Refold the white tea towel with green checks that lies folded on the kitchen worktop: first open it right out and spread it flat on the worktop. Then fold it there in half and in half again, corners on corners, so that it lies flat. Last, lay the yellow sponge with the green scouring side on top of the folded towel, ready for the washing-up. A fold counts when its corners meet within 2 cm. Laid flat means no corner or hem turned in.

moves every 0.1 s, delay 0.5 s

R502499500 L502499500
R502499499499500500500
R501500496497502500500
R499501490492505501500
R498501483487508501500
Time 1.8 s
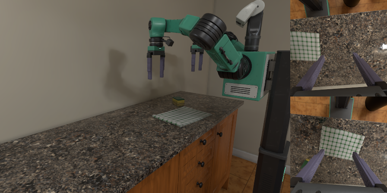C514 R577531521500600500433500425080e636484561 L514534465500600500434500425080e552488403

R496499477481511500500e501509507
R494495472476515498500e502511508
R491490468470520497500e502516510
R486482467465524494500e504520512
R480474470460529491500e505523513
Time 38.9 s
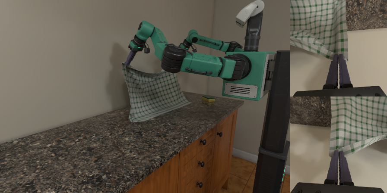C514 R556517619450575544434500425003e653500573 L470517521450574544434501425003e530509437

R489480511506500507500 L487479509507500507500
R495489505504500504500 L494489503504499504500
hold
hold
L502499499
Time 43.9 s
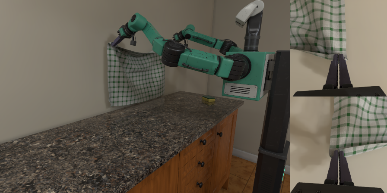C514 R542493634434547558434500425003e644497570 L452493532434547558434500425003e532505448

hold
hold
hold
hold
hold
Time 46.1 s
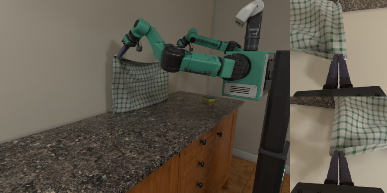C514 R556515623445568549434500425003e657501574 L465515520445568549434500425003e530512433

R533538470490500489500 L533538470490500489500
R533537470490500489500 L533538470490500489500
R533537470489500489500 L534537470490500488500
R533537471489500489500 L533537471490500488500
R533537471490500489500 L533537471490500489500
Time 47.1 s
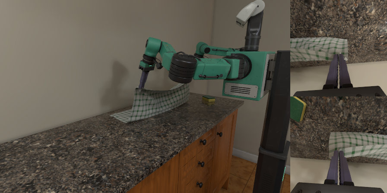C514 R590556593478596519434500425003e677511573 L498556490478596519434500425003e537519410

R532535471491500490500 L532535471490500490500
R532535471491500490500 L533535471491500490500
R533533471492500491500 L533534471492501491500
R533532471493500492500 L533532470493501492500
R532530471494500493500 L532529471494500493500
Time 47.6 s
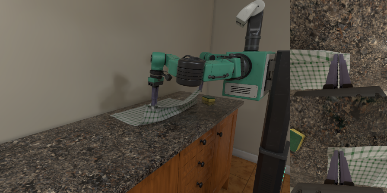C514 R607576578498600502434500425003e684517571 L516576475498600502434500425003e542521402

R530527473495500494500 L530526473495500494500
R522520480496500496500 L523520479496500496500
R514513488497500498500 L515513487
R507507495 L507506494499500499500
hold
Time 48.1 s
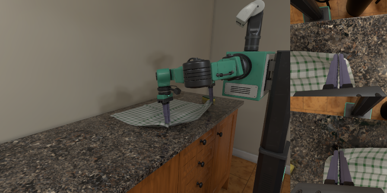C514 R624594563514598488434500425003e690521568 L533594460514598488433500425003e547521396

R500499499500500499500 L501500499
R500499499
L501499499
hold
hold
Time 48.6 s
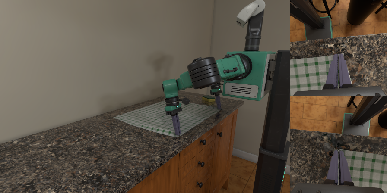C514 R633602555519597482434499425003e692522566 L542602452519597483434500425003e549520394

hold
R502503500 L499504498
R504506501501500501509 L498508497500500500509
R506505503 L497506495
R506502504500500500521 L497502494500500500517
R505502504 L496502494
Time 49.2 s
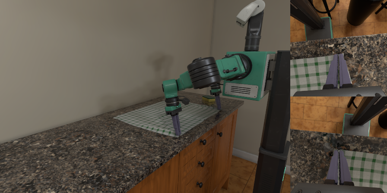C514 R632602555520596482434500425003e692522567 L542602452519597483434500425003e549520394

R505502505500500500512 L495502494500500500512
R506502505 L495502494
R506502505500500499513 L495502494500499500513
R506502505 L495502494
R506502505 L495502494
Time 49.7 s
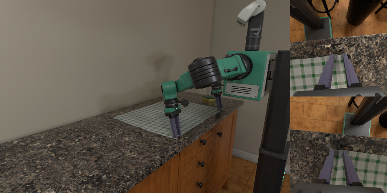C514 R634604557519597483434500425024e693522565 L540604450520597483433500425024e549520394

R505502504500500500500 L497502495
R503501503 L498501497499500500503
R500495503 L497495500
R496487505 L494488504500501501500
R489478504 L490478512502507501500
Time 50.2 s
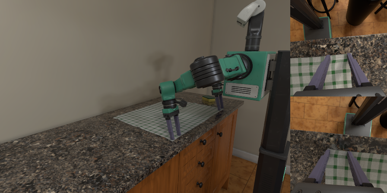C514 R637604559519597483434500425048e696522564 L538604447520597483434501425047e551519392

R484474501 L485472520503515502500
R478477494 L481474529504525503500
R473482489 L478479537506535503500
R470486486500500500500 L476482542507541504500
R470488484 L476484545508544505500e481504525
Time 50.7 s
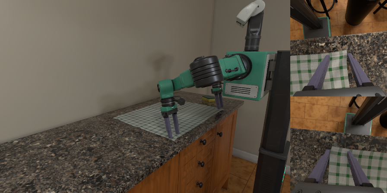C514 R635599561519597483434500425048e695522564 L535599449518597483431500428050e550519393

R471488483500500501500 L477484545509545505500e484500524
R471488483500500501503 L477483545509544505500
R471488483 L479484545509544505500
R471490482500500501505 L479485546508544506503
R474493480 L483490547506541507500
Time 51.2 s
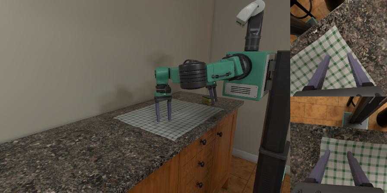C514 R620589556520597483434501425048e682520572 L522588469502599487401500484050e540523405

R478497478500500501503 L488496548503538509506
R484501474 L494502550500535512500
R488504472500501501503 L499506550499531514503e493505538
R490506471 L501509551498529514500e495502541
R490506470500500501503 L501509551497529515503e498503541
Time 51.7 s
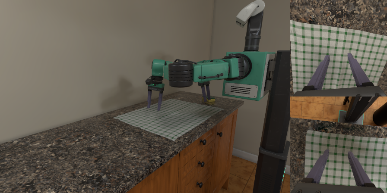C514 R605584546519597484434501425053e665518576 L511580494489599505420489559053e533524418

R489506469 L501510551497529515500
R489506470499500500503 L502510551498529515503
R490507470 L502510551498530515500
R490507470500500501503 L502510552497530515503
R489506469500500501500 L503510552497529515500
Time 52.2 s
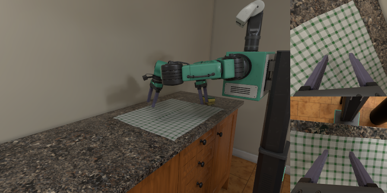C514 R597586532518597485434501425062e651519576 L508583521471595512470480593062e530526440

R489506470 L503509552498529514500
R490506471 L503509550498528514500
R491505473 L503508546498526513500
R493504479 L503506535499520510500
R496502486 L502504522500513506500
